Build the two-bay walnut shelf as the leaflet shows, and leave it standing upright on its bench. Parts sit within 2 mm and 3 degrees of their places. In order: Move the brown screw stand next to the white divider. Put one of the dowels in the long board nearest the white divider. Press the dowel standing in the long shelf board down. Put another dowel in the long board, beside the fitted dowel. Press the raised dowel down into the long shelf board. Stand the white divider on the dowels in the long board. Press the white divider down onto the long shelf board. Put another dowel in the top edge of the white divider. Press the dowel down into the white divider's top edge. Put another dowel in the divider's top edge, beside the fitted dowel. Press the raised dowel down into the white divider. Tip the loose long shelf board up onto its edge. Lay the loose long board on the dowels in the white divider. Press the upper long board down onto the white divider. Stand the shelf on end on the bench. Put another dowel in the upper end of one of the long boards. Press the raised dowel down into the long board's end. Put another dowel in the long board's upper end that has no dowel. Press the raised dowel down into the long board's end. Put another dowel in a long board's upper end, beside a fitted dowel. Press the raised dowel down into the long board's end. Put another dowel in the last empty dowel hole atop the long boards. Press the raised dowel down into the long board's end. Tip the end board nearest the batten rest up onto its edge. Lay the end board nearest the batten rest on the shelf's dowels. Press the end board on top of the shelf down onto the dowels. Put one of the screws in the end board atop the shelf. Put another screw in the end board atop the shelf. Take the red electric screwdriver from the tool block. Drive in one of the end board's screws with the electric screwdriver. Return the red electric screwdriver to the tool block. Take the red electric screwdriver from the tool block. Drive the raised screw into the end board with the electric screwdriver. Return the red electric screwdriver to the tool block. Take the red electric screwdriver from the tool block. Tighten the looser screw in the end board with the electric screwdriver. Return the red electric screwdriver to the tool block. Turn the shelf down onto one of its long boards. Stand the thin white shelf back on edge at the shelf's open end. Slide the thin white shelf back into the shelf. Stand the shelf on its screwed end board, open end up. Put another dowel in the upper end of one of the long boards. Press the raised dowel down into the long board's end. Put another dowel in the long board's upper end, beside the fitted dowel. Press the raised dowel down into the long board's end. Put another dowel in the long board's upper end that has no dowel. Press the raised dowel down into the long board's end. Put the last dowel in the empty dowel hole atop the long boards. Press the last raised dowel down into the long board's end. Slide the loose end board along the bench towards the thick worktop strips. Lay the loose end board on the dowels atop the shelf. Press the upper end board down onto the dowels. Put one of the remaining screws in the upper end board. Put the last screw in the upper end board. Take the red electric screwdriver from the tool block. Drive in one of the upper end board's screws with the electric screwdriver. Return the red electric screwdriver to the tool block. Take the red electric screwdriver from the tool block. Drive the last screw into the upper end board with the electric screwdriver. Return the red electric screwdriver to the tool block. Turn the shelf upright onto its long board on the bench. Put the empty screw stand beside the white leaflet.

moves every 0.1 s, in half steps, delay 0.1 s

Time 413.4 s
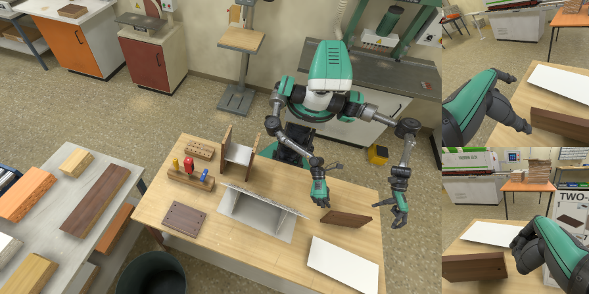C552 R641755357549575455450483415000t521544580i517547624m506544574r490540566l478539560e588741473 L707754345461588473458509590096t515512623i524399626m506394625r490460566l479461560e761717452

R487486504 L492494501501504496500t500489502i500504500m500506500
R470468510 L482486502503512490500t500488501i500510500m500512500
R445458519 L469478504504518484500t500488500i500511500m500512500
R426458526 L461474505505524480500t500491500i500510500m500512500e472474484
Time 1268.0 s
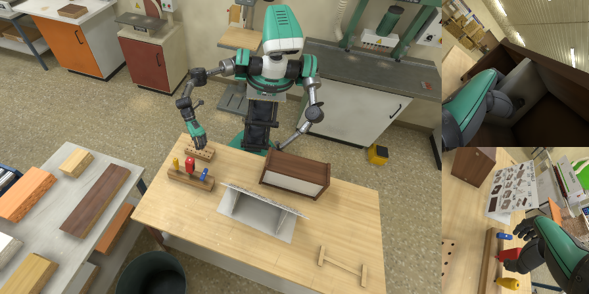C552 R479731433489598486571499430057t515511624i521583625m504583625r488583622l472585610e476703535 L616776415478485404406530517009t522464623i521438627m504442625r488446620l473449608e652735494

Lt500502500i500499500m501499500r500498500l500497500
Li500499499m500498499r500498500l500497500
L500500502t499505500i499495499m500495500r500493500l499493500
L501500504t496510501i500491498m500488500r500489501l499485501
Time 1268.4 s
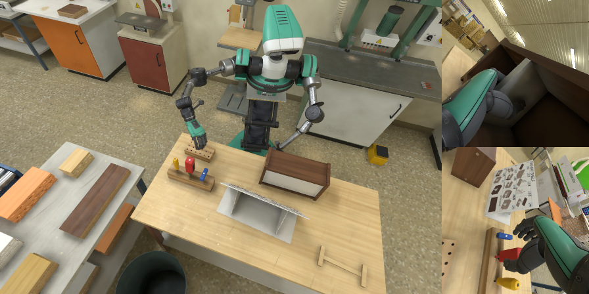C552 R479731433489598486571499430057t515511624i521583625m504583625r488583622l472585610e476703535 L616775415478485404406530516014t522466623i521435627m504439625r488444620l473446608e652735494

L506500515t495514501i500487498m500484500r500485501l498481501e516504504
L510500528t495512501i501491499r500487501l499484501e529506506
L511500538t497508500i501496500m500495500r500490500l500489500e531504506
L515498542500500500500l501494500e528498504
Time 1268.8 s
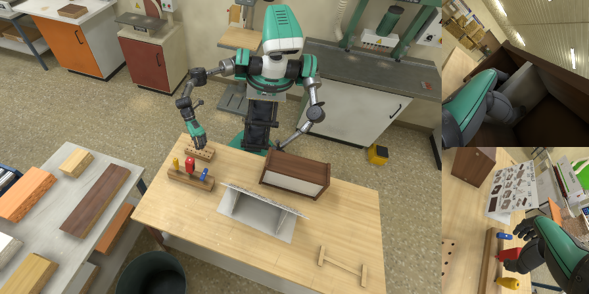C552 R479731433489598486571499430057t515511624i521583625m504583625r488583622l472585610e476703535 L617776419478485403406530517042t517480624i521423625m504424625r488428622l471425609e657736495

L519496553i500501500r500497500e536496505
L522496565e547506512
L523498574t499500500e559524526
L523496572e567540543
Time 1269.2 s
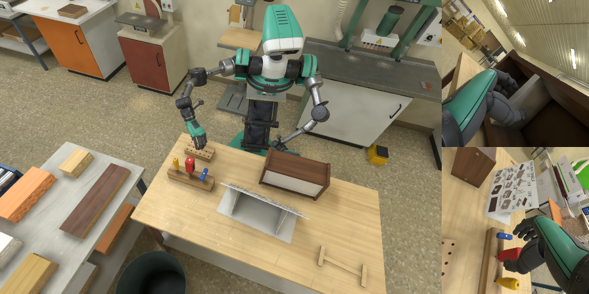C552 R479732433489598486571499430057t515511624i521583625m504583625r488583622l472585610e476703535 L621775431478486403406530517044t516483624i521423625m504424625r488424621l473421609e667737497

L522496563e562544551
L518496549e547536545
L508498527e525520525
L503500508
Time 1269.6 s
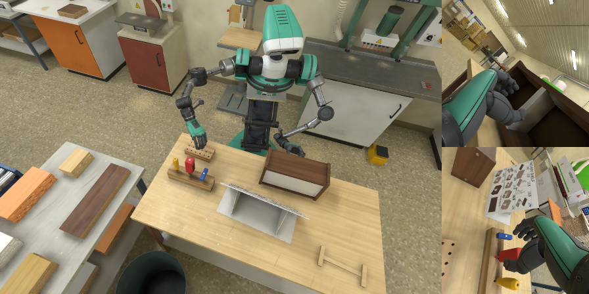C552 R479731433489598486571498430057t515511624i521583625m504583625r488583622l472585610e476703535 L625775443478486403406530517044t515483624i521424625m504424625r488424621l473421609e677744506

hold
hold
hold
hold
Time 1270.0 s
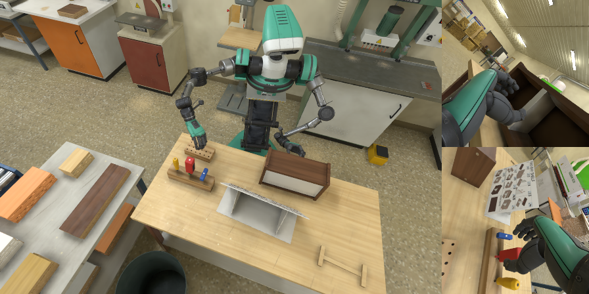C552 R479731433489598486571499430057t515511624i521583625m504583625r488583622l472585610e476703535 L625775443478485404406530517044t515483624i521424625m504424625r488424621l473421609e677744506

L500500500
L498502498
hold
hold
